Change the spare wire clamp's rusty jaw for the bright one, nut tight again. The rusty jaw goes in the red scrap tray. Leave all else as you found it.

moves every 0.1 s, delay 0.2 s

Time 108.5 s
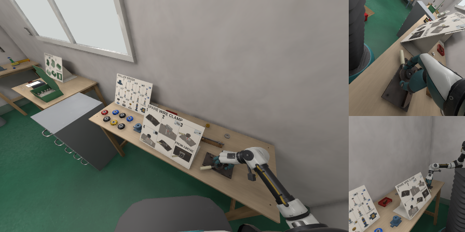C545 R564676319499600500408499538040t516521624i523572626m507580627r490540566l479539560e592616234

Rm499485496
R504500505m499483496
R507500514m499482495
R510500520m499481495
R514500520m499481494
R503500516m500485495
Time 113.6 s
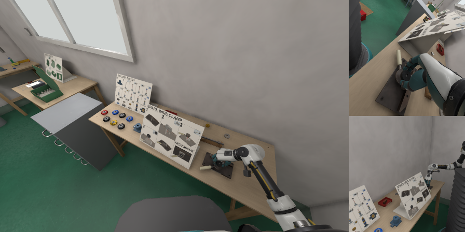C545 R561676323500600500408500539029t515523625i524567626m506568626r490540566l479539560e586621238

Rt504542482i498482493m499482491
Rt503533487i498485495m499485493r500500497
Rt502530489i498487496m500485494r500500497l501500497
Rt502533487i497485495m500484493
Rt503537484i497483494m500482492r500500497
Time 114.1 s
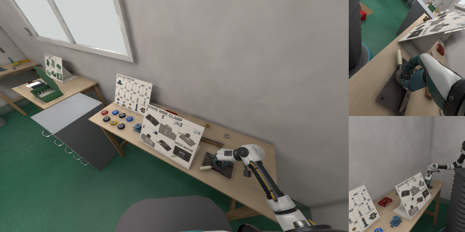C545 R561676323500600500408500539024t516527624i524565625m505567625r490540563l479539557e586621238

Rt502533487i498485495m500484493r500501497l500500498
Rt503537484i498483494m500482492l500500498
R498498501500504500500t503538483i497482494m499481492r500501498l500501498
R498498501500511500500m499481492r500501498
R498498500500518500500l500501499
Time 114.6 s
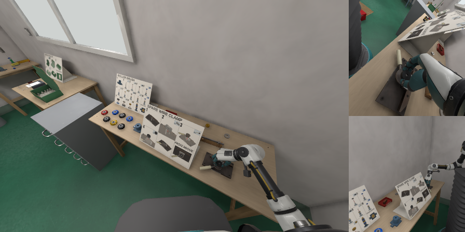C545 R561676323500600500408500539024t516526624i525565625m506567625r490541558l479539553e586621237

R499498501501520500500i497483494r499501499l500501499
R499499502501521500500
R499498502500521500500
R500498503500521500500t509538483m499479491r500501499l500501499
R500498503500521499500
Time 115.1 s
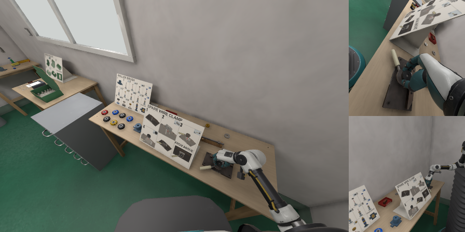C545 R561676323500600500423500564024t511527624i524563625m506568625r490542556l478541552e586620231

R501498503500521499500
R501498503500521499500t512538483i497485494
R501499503500519499500
R502499503500514499500
R502498502500510499500
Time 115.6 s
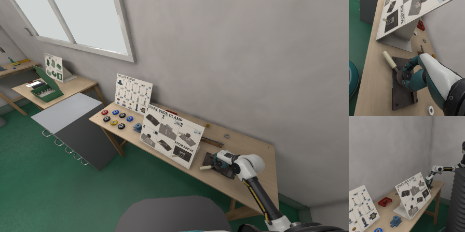C545 R561676323499600500448500586023t510527624i525562625m507569626r490543556l478542551e581623225

R502498502500508499500t514538483m498478490
R502499502500508499500
R502499502500508499500
R502498502500508499500
R499499501500499500500t515538482m499477489
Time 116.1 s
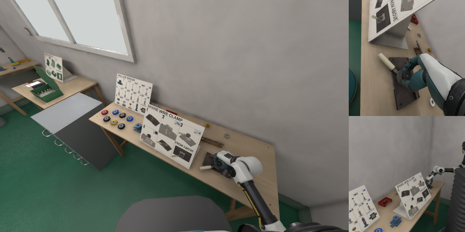C545 R561676323499600500461500592023t511528624i525562625m506569626r490543556l478542551e576625222

hold
Rt511538482i497484494m499474488
Rt494523488m499479491
Rt492513494m499481492
R503499497499502499500i497486495
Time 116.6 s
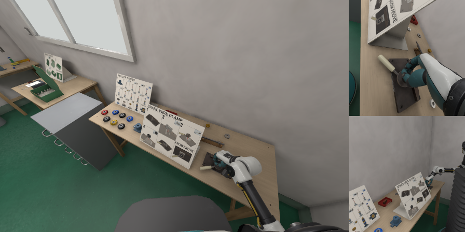C545 R560676323498600500461499592000t528551615i523558623m507564624r490543556l478542551e575626221

R504499497499506499500t493515493m499481492
R504499497499511499500i497485494m498480491
R504499497500514499500t493516492i498484494m498479491
R504500497500515498500t493517491m499478490
R504500496499516498500i497483493
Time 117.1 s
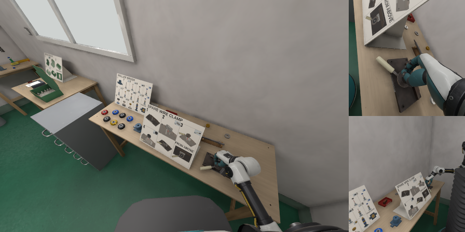C545 R560676323498600500470499595000t527551617i523557624m506564626r490543556l478542551e573627221

R504500495499515498500t494517490i496482492m498478489
R504500495499509499500i496481492m497477489
R505501494
Rm507480490
Rm506480490
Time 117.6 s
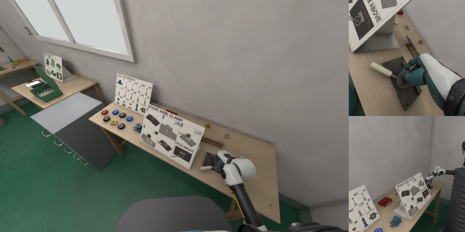C545 R560676324498600502489498599000t526553617i522558625m499561625r490543556l478542551e565630219

R499498498500500500500
R498498498i498481492m497478489
Rt494517490
Ri499480492
Rt495517490i500479492
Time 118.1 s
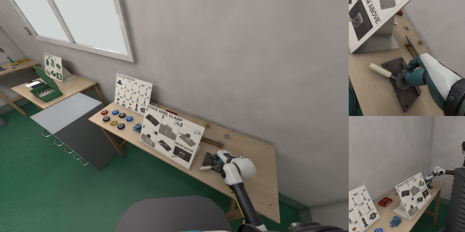C545 R559675325497600503489497599000t525553617i520558625m507559625r490543556l478542551e564630220

hold
R500500493t496516491i497481492m495482491
R502502491498501499500t493501498i495491496m496491495r500499502l501499502
R504502489497501498500t491477505i497509500m497506499r500498506l501498505
R503498490t490463506i501518501m496517500r500498509l501497506
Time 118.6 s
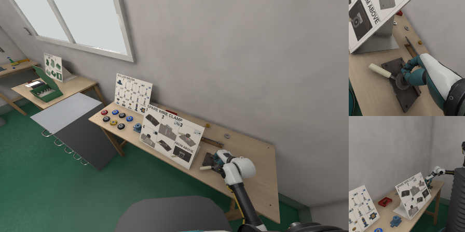C545 R559675325497600503489497599000t525553618i526559626m510558625r490543556l478542551e564630220

R502494491t489457507i501518501m498518500l500499506
R502495494498499499500t487454506i500512500m498515500
R502498496498497500500t490463502m499505500r500500502l500500502
R501497500499494500500t498491500i499500499m500499500l500500501
R500497501500491499500t502507501
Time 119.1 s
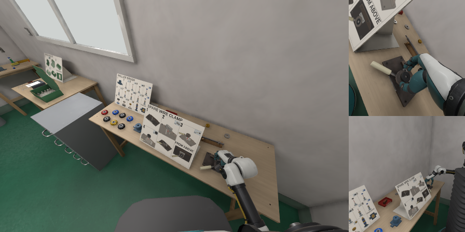C545 R560673323499600500489499599051t513512623i524578626m506578625r490540565l478539558e565630220

R499498501500490499500t504513501
R499498500500490500500
R500498500500490500500t501505500i500499499
R501498499500490500500
R501498500500490500500
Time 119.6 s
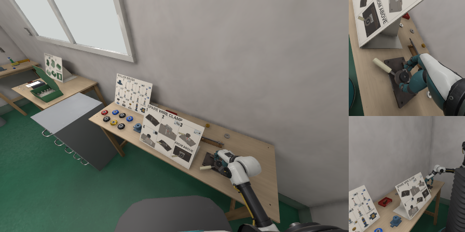C545 R560673323499600500474500597046t515515624i524577626m506576625r490540566l478539559e571627220

R501498500500490500500
R500498501500490499500
R500499500500490499500
R500499500500490500500
R501498500500490500500
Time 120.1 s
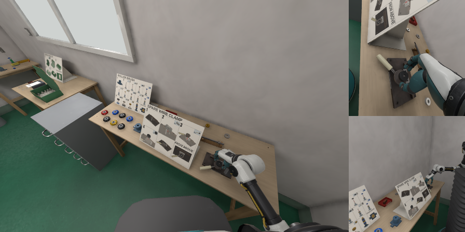C545 R561672323500600500458500591044t515517624i524576625m506576625r490540566l478539559e579624222

R501498501499490500500
R500498500499490500500
R500498500500490500500
R500498500500490500500
R500498501500491499500
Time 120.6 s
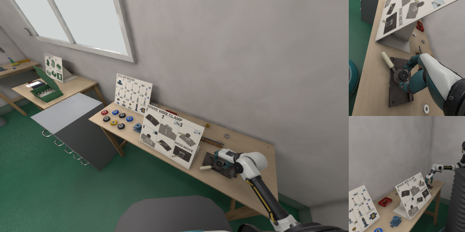C545 R562672323500600500443501582044t515517624i524576625m506576625r490540566l478539559e584621225

R500498501500493499500
hold
hold
R499499500
hold
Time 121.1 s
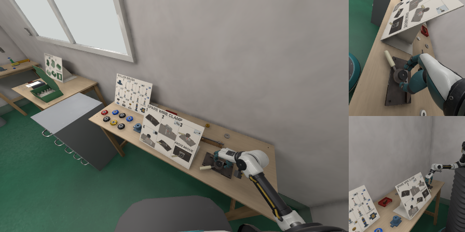C545 R562672323501600500434501575044t515517624i524576625m506576625r490540566l478539559e588619227

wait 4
R499500501
hold
hold
hold
R499503500
R499507500t501509499i500496500m500495499r500500499l501500499
R499510500t500503500i500498500m500498500r500500501l501500500
